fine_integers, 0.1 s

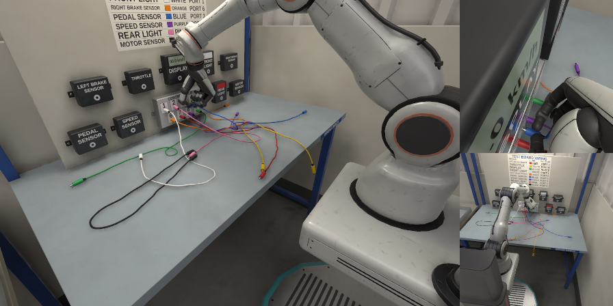R 838 -77 94, 36 39 -85, -3 -90 -43, 0, tips 22 53 155, 28 78 158, 9 64 89, -14 61 80, -31 59 73. Base. Camera 86 503 422, 57 -64 -52, -76 -65 -2
83835,-7659,9442,-26614,1493,-4828,0,2184,5288,15493,2774,7768,15782,938,6370,8937,-1413,6051,7979,-3131,5943,7272,0,0,0

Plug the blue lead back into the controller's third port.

84031,-7666,9535,-26614,1493,-4830,0,2584,6788,14793,2874,6268,14882,934,6382,9004,-1428,6075,7930,-3131,5943,7172,6,1,0
